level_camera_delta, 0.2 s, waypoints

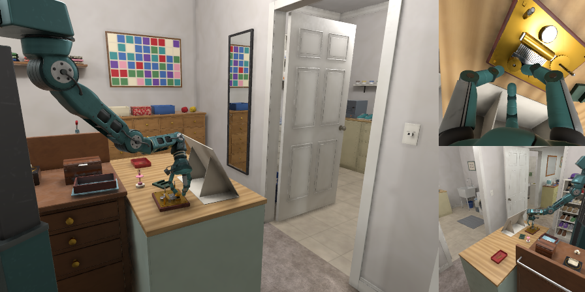R -173 483 1132, 0 100 0, -44 0 90, 36, tips 0 -25 153, 25 14 153, -22 13 152. Base. Camera 545, 0 23 97, 100 -1 0

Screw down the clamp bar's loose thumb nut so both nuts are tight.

R482501499500499500497t500500500i495497498m500500500 B500500500
